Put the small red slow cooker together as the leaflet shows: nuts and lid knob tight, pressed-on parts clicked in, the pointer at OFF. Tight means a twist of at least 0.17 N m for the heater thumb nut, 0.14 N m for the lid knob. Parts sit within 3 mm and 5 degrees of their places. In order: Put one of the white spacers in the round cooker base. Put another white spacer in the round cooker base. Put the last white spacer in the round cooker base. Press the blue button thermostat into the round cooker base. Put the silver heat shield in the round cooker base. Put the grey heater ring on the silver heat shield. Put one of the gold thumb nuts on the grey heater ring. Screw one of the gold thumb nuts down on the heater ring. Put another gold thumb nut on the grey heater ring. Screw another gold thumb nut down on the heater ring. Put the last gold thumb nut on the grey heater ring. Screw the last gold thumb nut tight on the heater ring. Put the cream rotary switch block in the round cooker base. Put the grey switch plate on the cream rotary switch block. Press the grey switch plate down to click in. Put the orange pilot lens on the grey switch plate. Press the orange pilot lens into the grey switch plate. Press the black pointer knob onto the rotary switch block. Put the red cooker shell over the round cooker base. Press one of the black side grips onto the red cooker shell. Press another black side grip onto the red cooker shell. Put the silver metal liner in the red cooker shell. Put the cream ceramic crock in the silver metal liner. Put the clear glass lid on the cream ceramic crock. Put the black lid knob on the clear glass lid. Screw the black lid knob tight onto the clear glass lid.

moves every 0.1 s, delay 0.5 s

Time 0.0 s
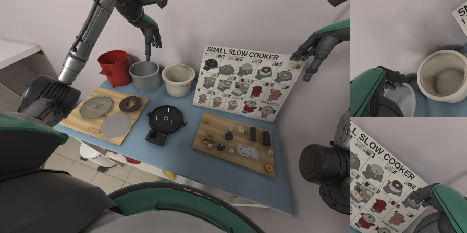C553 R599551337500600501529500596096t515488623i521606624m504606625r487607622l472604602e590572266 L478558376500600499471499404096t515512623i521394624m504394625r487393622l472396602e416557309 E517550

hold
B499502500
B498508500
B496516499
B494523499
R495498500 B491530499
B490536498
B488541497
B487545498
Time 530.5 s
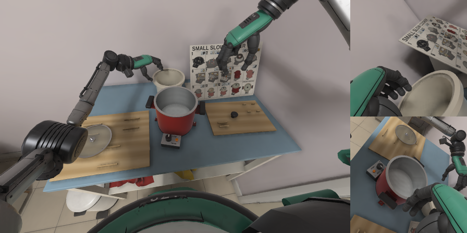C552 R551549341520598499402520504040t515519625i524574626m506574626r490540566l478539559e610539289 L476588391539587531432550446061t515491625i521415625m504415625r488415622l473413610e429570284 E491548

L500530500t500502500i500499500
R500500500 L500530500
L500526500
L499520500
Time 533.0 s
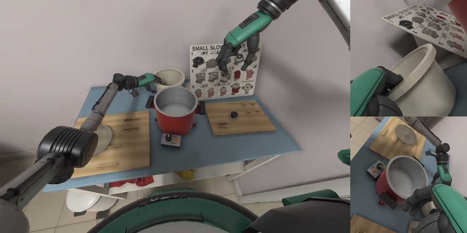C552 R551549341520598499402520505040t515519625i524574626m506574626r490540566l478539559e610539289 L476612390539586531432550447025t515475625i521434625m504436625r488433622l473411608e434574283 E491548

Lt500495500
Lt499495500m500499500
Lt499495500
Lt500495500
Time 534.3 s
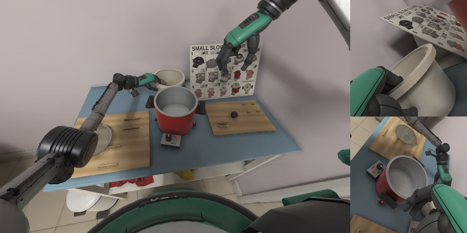C552 R551549341520598499402520505040t515519625i524574626m506574626r490540566l478539559e610539289 L476612390539587531432550447003t515459624i521440624m504441625r488433622l474411608e434573283 E491548

hold
L499499500
L499492500
L499483500
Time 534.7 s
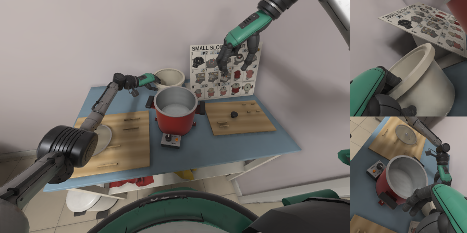C552 R551549341520598499402520505040t515519625i524574626m506574626r490540566l478539559e610539289 L476612390538587531431549447001t514457623i518441624m504441625r487434622l473412609e434573283 E491548

L499467500
L500452499
L501440498t507457471m501511495r500505498
L501440497
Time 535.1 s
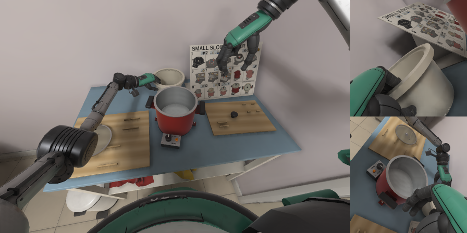C552 R551549341520598499402520505040t515519625i524574626m506574626r490540566l478539559e610539289 L476612390538587531431549447001t514457623i518441624m504441625r488435622l473413609e434573283 E491548

L501442496
L501446493e488491501
L502450485t505459472i503520491m501511494l500501500e485497496
L504454475e483504491
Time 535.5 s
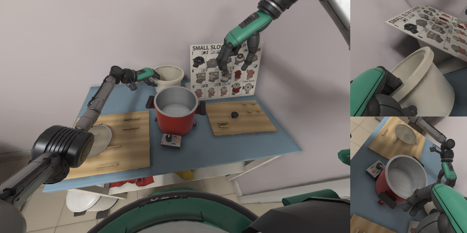C552 R551549341520598499402520504040t515519625i524574626m506574626r490540566l478539559e610539288 L475600390537588529431547445001t515458623i517441624m504443625r488438621l473417610e430572282 E491548

L506465463503500498500e481513484
L508475455t501458471i493516493m499510494l500502500e480519478
L508485452e480522474
L508493451e482522472
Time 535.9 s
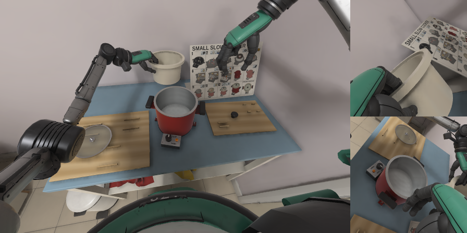C552 R551549341520598499402520504040t515519625i524574626m506574626r490540566l478539559e610539288 L476577388537588529431547445001t516458623i518441624m504443625r488439621l473417610e425567283 E491548

L509496450t502459473i498520492l499502500e483521470
L509496449i500521491
L509496449503501498500
L509496450t501459473l500502500
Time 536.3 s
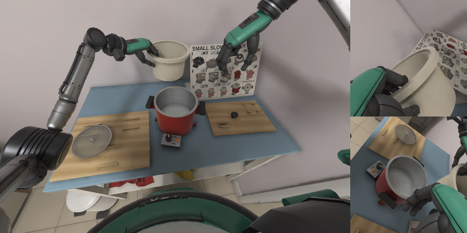C552 R551549341520598499402520504040t515519625i524574626m506574626r490540566l478539559e610539288 L478565373537588530431547445001t518458623i524441624m504443625r488437621l474417609e416573276 E491548

L508496452i497519492
L507496457
L505496467
L504496477
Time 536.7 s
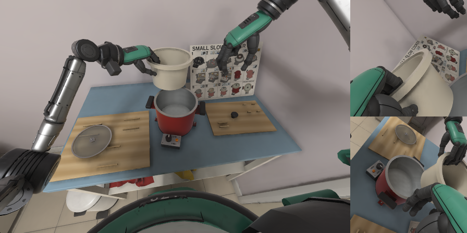C552 R551549341520598499402520504040t515519625i524574626m506574626r490540566l478539559e610539288 L482565352537588530431547445001t518458623i522440624m503444625r488439621l473420609e409580264 E491548

L502496488
hold
hold
L500496499504500497500
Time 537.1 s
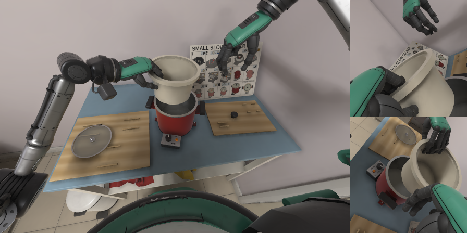C552 R551549341520598499402520504040t515519625i524574626m506574626r490540566l478539559e610539288 L486565333536588530431547446001t518458623i523441624m503444625r488438621l473420609e405584255 E491548

L500496498504500496500t500459472l500503500
hold
L500496499503500497500
hold
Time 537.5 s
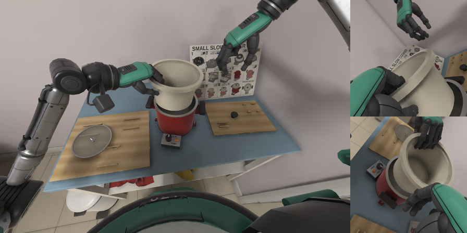C552 R551549341520598499402520505040t515519625i524574626m506574626r490540566l478539559e610539288 L486565328536588530431547446001t518458623i523441624m503444625r488438621l473420609e404584254 E491548

Lt499459473m502511494
L499495498503500497500
hold
L500496497
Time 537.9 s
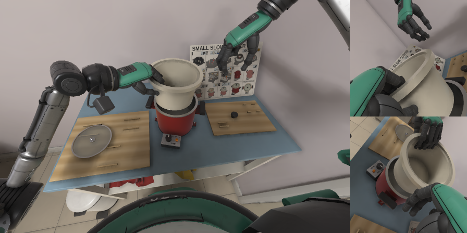C552 R551549341520598499402520504040t515519625i524574626m506574626r490540566l478539559e610539288 L487565328538587531431549446001t517458623i523441624m503444625r488438621l473421609e404585253 E491548

L501499496503500496500
L502500495503500495500
L501500496
L501500496502501496500
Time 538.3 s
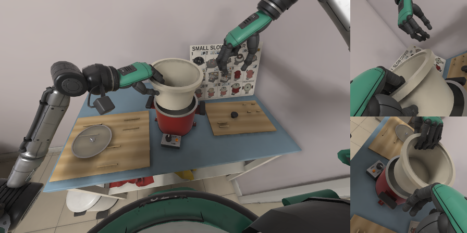C552 R551549341520598499402520504040t515519625i524574626m506574626r490540566l478539559e610539288 L486565328538587532432550446001t517458623i523441624m505444625r488438621l473421609e404585252 E491548

L501502496502501496500
L501502496502500496500
L501501497t498459473m499510494
L500501498
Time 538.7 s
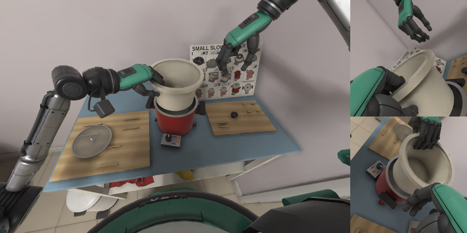C552 R551549341520598499402520504040t515519625i524574626m506574626r490540566l478539559e610539288 L487566327540586532433552447001t517458623i523441624m505444625r488438621l473421609e404586250 E491548

L500502499
L499502499
L499500498
hold
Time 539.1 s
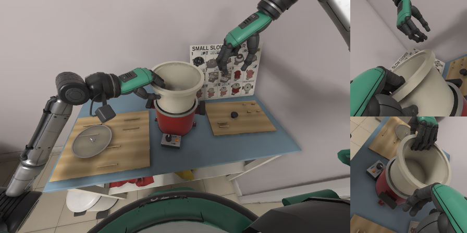C552 R551549341520598499402520504040t515519625i524574626m506574626r490540566l478539559e610539288 L488569327542585531434553447001t517458623i523441624m505444625r488438621l473421609e404587247 E491548

hold
hold
hold
Lt497459473m501511494r500505498l501503500
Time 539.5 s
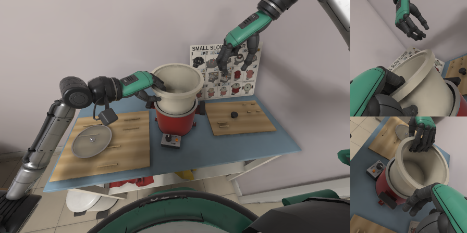C552 R551549341520598499402520504040t515519625i524574626m506574626r490540566l478539559e610539288 L488571327542585531434553447001t517458623i522441624m503444625r488438621l473421609e404588246 E491548

L501495499
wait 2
L499496498
hold
R498500499t500504500i500497500m500497500 L500497498
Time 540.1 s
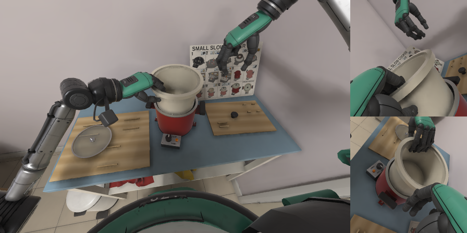C552 R551549341520598499402520504040t515519625i524574626m506574626r490540566l478539559e610539288 L488571326542585531434553447001t516458623i522441624m503444625r488439621l474421609e404588246 E491548

R490504499t500507499m500497499 L500504498
R480510499t499503500m500498500 L500511499502501497500
R469516498m500499500 L499516499i498518493l499502500
R461519499 L499516499502501496500
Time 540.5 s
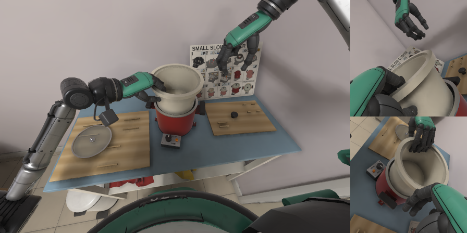C552 R551549341520598499402520504040t515519625i524574626m506574626r490540566l478539559e610539288 L488571326542585531434553447001t516459623i522441624m503444625r488439621l474421609e404588246 E491548

R458520499 L499514499
R461519499 L500511499502500497500
R471515498 L500504498i498519492m502511494l500504500
R481510498
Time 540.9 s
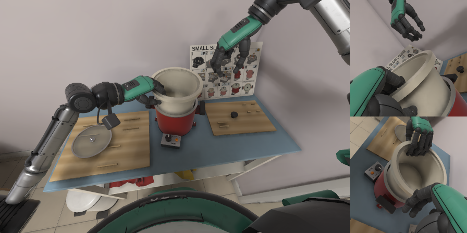C552 R543554341520598499402520505033t515523625i524571626m506572625r490540566l478539559e607541291 L488577327543585531434553447001t515458623i522440624m503444625r488439621l474421609e404589243 E491548

R491504498 L501495498
hold
R500499499 Li497519492m500510494
hold
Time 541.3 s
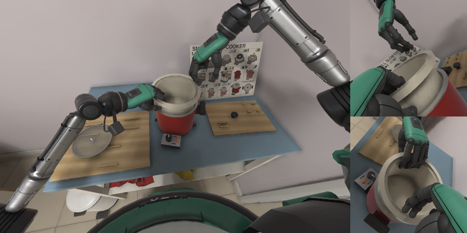C552 R527562341520598499402520504034t515522625i524571626m506571625r490540566l478539559e600545297 L488583327544585530434553447002t515459623i523440624m504444625r488439621l473421609e404590239 E491548

hold
hold
hold
R500498498
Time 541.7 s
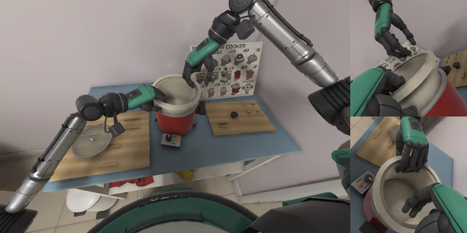C552 R524563341520598499402520505034t515522625i524571626m506571625r490540566l478539559e598546298 L488583327544585530434553447002t515459623i522440624m505444625r488439621l474422608e404590240 E491548

hold
hold
hold
R500506499
R500512500
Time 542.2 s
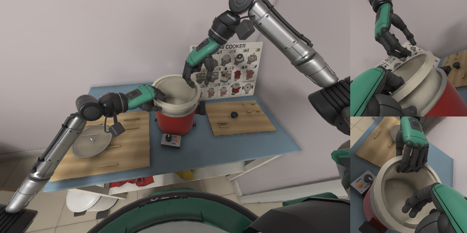C552 R524563341520598499402520505034t515522625i524571626m506571625r490540566l478539559e598546298 L488583327544585530434553447002t514458623i521440624m505444624r488439620l473422608e404590240 E491548

R500515500
R500515500
R500514500
R500512500
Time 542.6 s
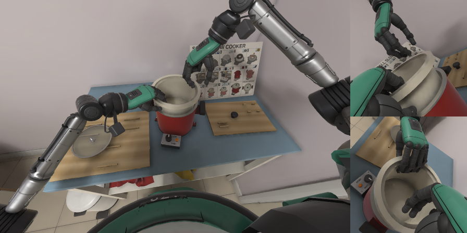C552 R524564341520598499402520505034t515522625i524571626m506571625r490540566l478539559e599546298 L488583327544585530434553447002t514458623i521440624m505444624r488439620l473422608e404590240 E491548

R500507499
hold
hold
Rt500504500i500497500m500497500
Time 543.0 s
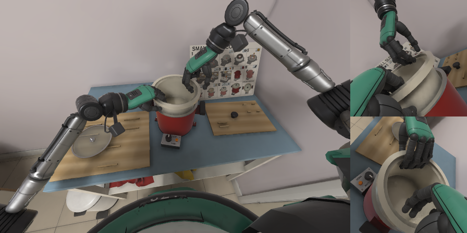C552 R524571342520598499402520505034t515522625i524571626m506571625r490540566l478539559e599548297 L488583327544585530434553447002t514458623i521440624m505444624r488439620l473422608e404590239 E491548

Rt500506500i500494500m500495500
Rt500506500i500494500m500495500
Rt500506500i500494500m500495500
Rt500505500i500494500m500495500 Lt500459474m500510495r501504499
Rt500506500i500494500m500495500
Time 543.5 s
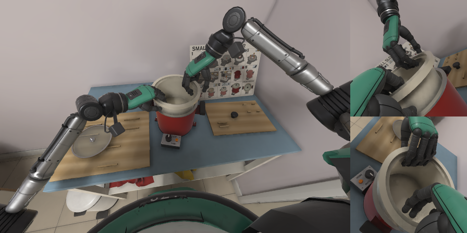C552 R524573342520598499402520505033t515523625i524571626m506571625r490540566l478539559e600549296 L488583327544585530434553447002t514458623i521440624m505444624r488439620l473422608e404590240 E491548

Rt500501500i500499500m500495500
Rt502520493i498490496m499492496r500500499l501501499
Rt505537482i496481492m499484491r500500497l501501498
Rt507549470i495474488m499478487l501500497
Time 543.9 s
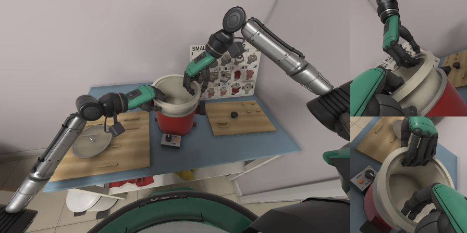C552 R524573342520598499402520505020t515530625i524564626m506565625r490540566l478539559e600549296 L488583327544585530434553447002t514458623i521440624m505444624r488439620l473422608e404590239 E491548

Rt507547471r500500497l501500497
Ri495474488m499477487r500500497
Rt507548471i494475489r500500497l500500498
Rr500500497l500500498
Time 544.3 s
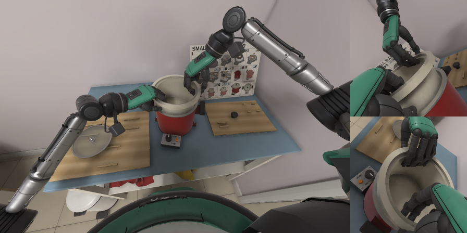C552 R524573342520598499402520505015t515532625i524562625m506562625r490540565l479539558e600549296 L488583327544585530434553447002t515459623i521440624m505443625r488439621l473423609e404590240 E491548

hold
Ri498474488m497478488r500501497l500501498 L500498499500500500500t500468482i500514495m500507496l499502500
Lt499488496i500505499m500503499r500501500l500501500
Lt500501500i500499500m500499500r500499500l500499500
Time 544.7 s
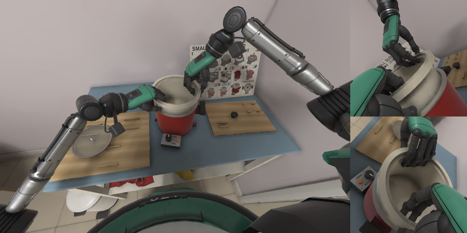C552 R524573342519598499402519505014t516533624i524561625m508562624r490540561l479539555e600549296 L488583326545585530434553447002t515459623i521440624m505444625r488439621l473423609e404590239 E491548

Ri496475488r499501499l500501499 Lt499501500i500499500m500499500r500498500l500498500
Lt499500499i500498500m500498500r500498500l500497500
R502496499501500499500 Lt500500499i500498500m500498500r500497500l500497500
R502497501t506545472i496472487m502476486r500501499l500501499 Lt500506499i500494500m500494499r500494500l500494500
